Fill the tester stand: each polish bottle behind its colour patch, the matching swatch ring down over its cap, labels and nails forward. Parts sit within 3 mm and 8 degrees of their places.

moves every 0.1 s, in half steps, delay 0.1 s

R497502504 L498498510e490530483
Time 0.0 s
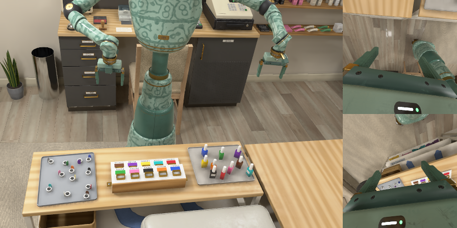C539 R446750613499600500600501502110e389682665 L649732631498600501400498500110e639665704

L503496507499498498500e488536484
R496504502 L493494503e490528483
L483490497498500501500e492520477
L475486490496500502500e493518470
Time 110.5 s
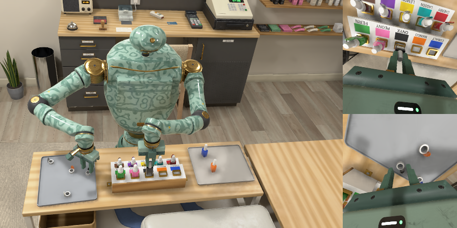C539 R431810520500600500413500550034e367754563 L502785511500600500599500514014e552750556

R498532501 L496516502
R498520501 L496514502
R496510502 L497510504
L497506504
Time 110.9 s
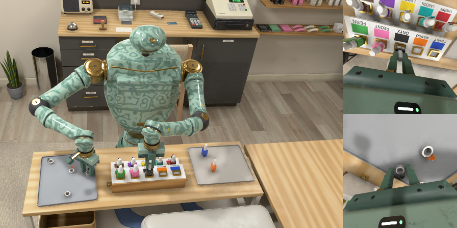C539 R431815520500600500413500550034e367756564 L502788511500600500599500514014e551752557

hold
hold
R498504501499498498466 L498502501500500500518
hold
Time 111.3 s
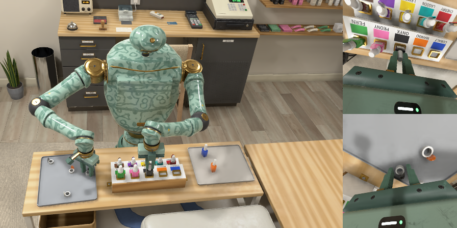C539 R431815520500600500413500550034e367756564 L502788511500600500599500514014e551753557

R497504504500500500500
hold
R496498502 L496496502
R496476502 L496474502500490500500
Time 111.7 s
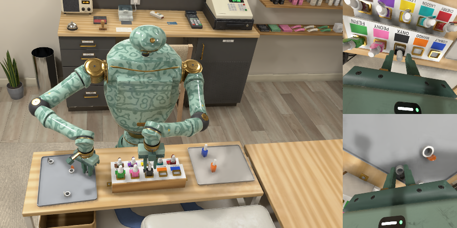C539 R431816520500600500413500549022e367756564 L502789511500600500599500514032e551753557

R498450501500498500500 L499452503500478500500
R509426500500496500500 L513444509500468500500
R524410500502492499500 L532446516501464502500
R547410496502490499500 L554466521501464502500
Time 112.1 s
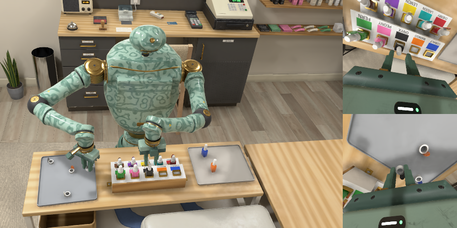C539 R432805520500600499412500548022e367752562 L503780512500600500596500528032e554745556

R567420493500488500500 L567488526502464499500
R580432491500486500500 L573504528502464499500e592508532
R588440490500484500500 L571510529502462499500
R592450490500482500500 L571514529502462499500
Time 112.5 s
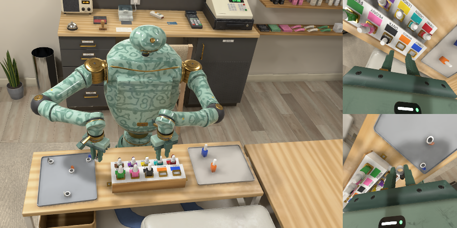C539 R445787518500600500408500540022e376743552 L517776516500600500585500553032e569740559

R597456490499482498500 L573514528500464500500
R599460489499482498500 L573514530500464500500
R601462488499482498500 L571512529502462499500
R601468488499482498500 L571512529502462499500
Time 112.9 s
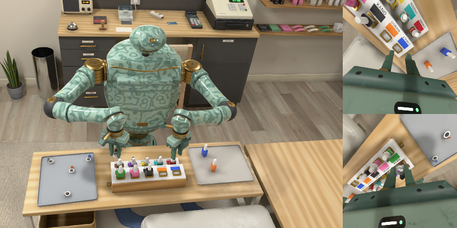C539 R467777515500600500404500527022e395736541 L533779522500600499567501574032e584740567

R601474488499484498500 L571512529502464499500
R603488489499486498500e645494485 L571512529502464499500e562518562
R601502488499488498500e646508496 L570512527500462500500
R576530493499488498500 L570512527500462500500
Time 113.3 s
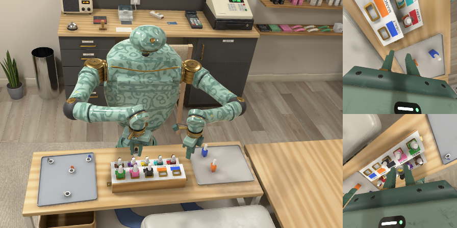C539 R489771512500600500401499516022e417732536 L549782528500600500544500590032e597740577

R548550495499490498500 L570512527502464499500
R522546499 L568510528502464499500
R503530501 L566512529501464497500
R496516502 L568516528499464498500
